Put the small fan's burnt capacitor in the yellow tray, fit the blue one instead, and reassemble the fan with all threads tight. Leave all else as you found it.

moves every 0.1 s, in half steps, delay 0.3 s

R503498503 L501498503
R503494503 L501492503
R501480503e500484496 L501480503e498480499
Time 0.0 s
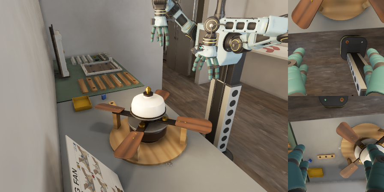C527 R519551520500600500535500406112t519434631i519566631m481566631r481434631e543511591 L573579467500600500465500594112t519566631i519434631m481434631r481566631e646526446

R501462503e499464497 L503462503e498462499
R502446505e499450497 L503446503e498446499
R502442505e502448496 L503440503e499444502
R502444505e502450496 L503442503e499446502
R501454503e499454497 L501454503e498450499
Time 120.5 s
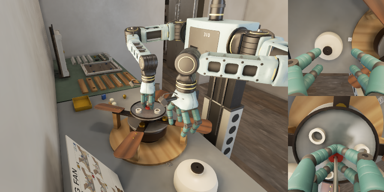C527 R502615447500600500502500600000t519499629i519505630m481505630r481494630e483544520 L530593377500600500457500590055t519536631i519465631m481465631r481536630e603539356

R503498503498368499500e500484496
R503496503498368499500
R503496503498368499500
R503498503499368502500
R503498503499368502500
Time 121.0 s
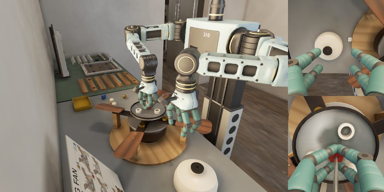C527 R502615447500600500420500560000t519499629i519505630m481505630r481494630e483542519 L529593377500600500457500591055t519536631i519465631m481465631r481536630e603539356

R503498503500368500500
R503498503500370500500
R501498503500370500500
R501498503500368500500
R501496503500368500500
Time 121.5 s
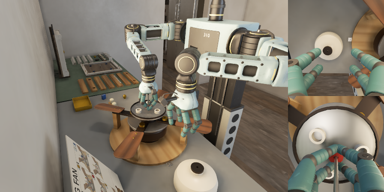C527 R502615447500600500408500461000t519499629i519505630m481505630r481494630e483541519 L530593377500600500457500590055t519536631i519465631m481465631r481536630e603539356

R501498503500376500500
R501498503501416498500
R501498503500458500500
hold
R503498503500498500500t499504498i500489494m500488494r500513494
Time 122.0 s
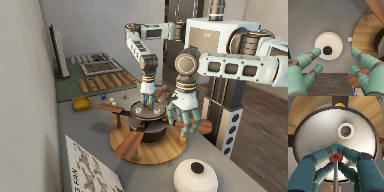C527 R502615447500600500483500401000t519499629i519505630m481505630r481494630e483540519 L530593377500600500457500591055t519536631i519465631m481465631r481536630e603539356

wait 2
Rt499500499i500494496m500493496r500508496
Rt499492501i500504500m500503499r500498499
Rt499487502i500510501m500509501r500492501
R501498503500508500500t499487502i500511501m500510501r500491501
R501498503500546500500t500489501i500510501m500510501r500491501
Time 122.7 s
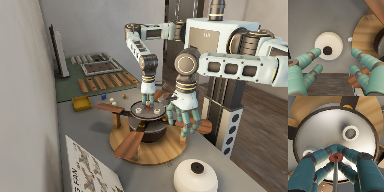C527 R502615447500600500494500400000t519498629i519505630m481506630r481493631e483540518 L530593377500600500457500590055t519536631i519465631m481465631r481536630e603539356

R501498503500590500500t500495501i500505501m500508501e500500500
R501498503500620500500t500499500i500501500m500502500r500498500
R501500503498628499500t500502500
R501500503498630499500t500502500i500499500m500498500r500501500
R500500504500632500500
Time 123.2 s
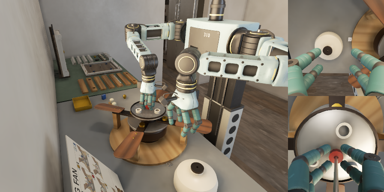C527 R503614447500600501450501413018t518483631i519517631m481517631r481483631e483540518 L530593377500600500457500590055t519536631i519465631m481465631r481536630e603539356

R501498503500632500500
R501498503499632502500e500500500
R501498503499630502500
R501500503500630500500
R501500503500630500500
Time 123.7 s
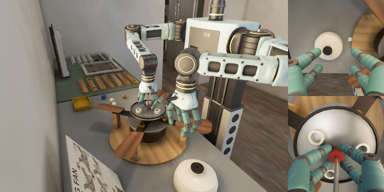C527 R503615447501600500401501489015t518485631i519516631m481516631r481484631e483542519 L530593377500600500457500591055t519536631i519465631m481465631r481536630e603539356

R501500503500632500500
R501498503500632500500
R501498503500632500500
R501498503500630500500e500502500
R501500503500630500500
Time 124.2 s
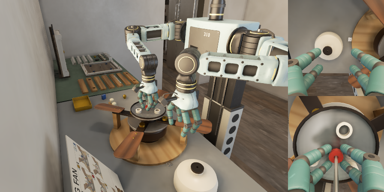C527 R502615447500600500449500586015t518485631i519516631m481515631r481484631e483543519 L530593377500600500457500590055t519536631i519465631m481465631r481536630e603539356

R501500503500632500500
R501500503500632500500
R503500503500632500500
R503498503500630500500
R501498503500630500500
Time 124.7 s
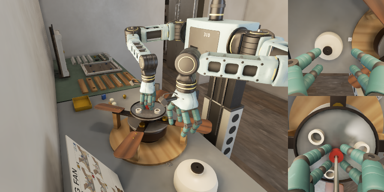C527 R502614447500600500540500592015t518485631i519516631m481515631r481484631e483544520 L530593377500600500457500590055t519536631i519465631m481465631r481536630e603539356

R501500503500632500500e501504498
R501500503500632500500
R501498503500632500500
R501498503500630500500
R501500503500624500500
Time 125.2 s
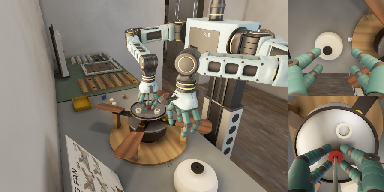C527 R503615447500600500599500512015t518485631i519516631m481515631r481484631e483546520 L530593377500600500457500590055t519536631i519465631m481465631r481536630e603539356

R501500503500584500500
R500500504500542500500
hold
R501498503498502499500
hold
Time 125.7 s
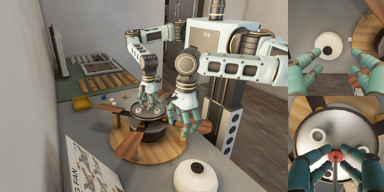C527 R503615447500600500573500431015t518485631i519516631m481515631r481484631e483548520 L530593377500600500457500590055t519536631i519465631m481465631r481536630e603539356

Rt500505500i500495500m500495500r500505500
hold
Rt500506500i500495500m500495500r500505500
Rt500506500i500495500m500495500r500505500
Rt500506500i500495500m500499500r500505500
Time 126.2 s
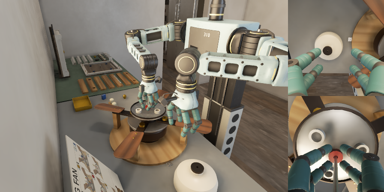C527 R503614447500600500571500430011t518487631i519514631m481514631r481486631e483548521 L530593377500600500457500590055t519536631i519465631m481465631r481536630e603539356

Rt500506500i500495500r500503500
R501500503500492500500t500502499i500499499m500497499r500502499
R501500503500452500500t500506497i500492496m500490496r500509496
R501500503500410500500t500510494i500485492m500483492r500516492
R501498503500382500500t500512493i500481490m500479489r500520489
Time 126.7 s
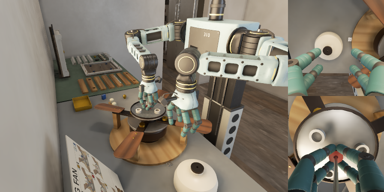C527 R503614447500600500571500430000t519493632i519508632m481511632r481490632e483548521 L530593377500600500457500590055t519536631i519465631m481465631r481536630e603539356

R501498503500372500500m500482491r500518490
R504498502500368500500e499484493
R503498503499368502500
R501496503499368502500r500518491
R501498503500368500500
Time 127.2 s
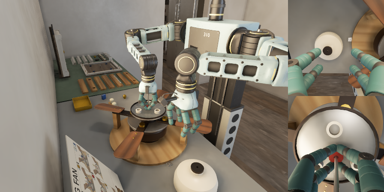C527 R502615447500600500600500499000t519496630i519507630m481505629r481493630e483547520 L530593377500600500457500590055t519536631i519465631m481465631r481536630e603539356

R501498503500368500500
R501498503498368499500
R501498503498370499500
R501498503500370500500
R501498503499368502500
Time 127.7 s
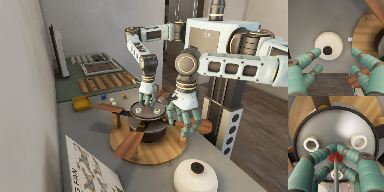C527 R502615447500600500551500586000t519496630i519507630m481505629r481493630e483545520 L530593377500600500457500590055t519536631i519465631m481465631r481536630e603539356

R501498503499368502500
R501498503498368499500e500484496
R501496503500368500500 Le498496499
R501496503500368500500
R501498503500368500500
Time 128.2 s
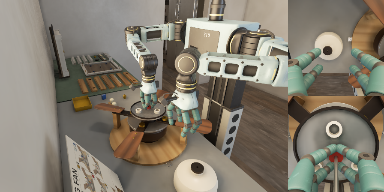C527 R502615447500600500451500587000t519496630i519507630m481505630r481494630e483543519 L530593377500600500457500590055t519536631i519465631m481465631r481536630e603539356

R501498503498370499500
R501498503498370499500
R501498503498368499500
R501498503500368500500
R501498503500368500500
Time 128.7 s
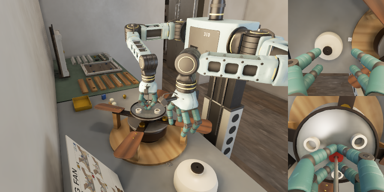C527 R502614447500600500400500502000t519496630i519507630m481505630r481494630e483540519 L530593377500600500457500591055t519536631i519465631m481465631r481536630e603538356

R501498503500368500500
R501498503500368500500
R501498503500376500500
R501498503500416500500
R501498503500460500500
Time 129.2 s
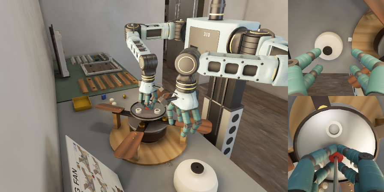C527 R502614447500600500458500409000t519496630i519507630m481505630r481494630e483540519 L530593377500600500457500590055t519536631i519465631m481465631r481536630e603538356

hold
hold
hold
hold
hold
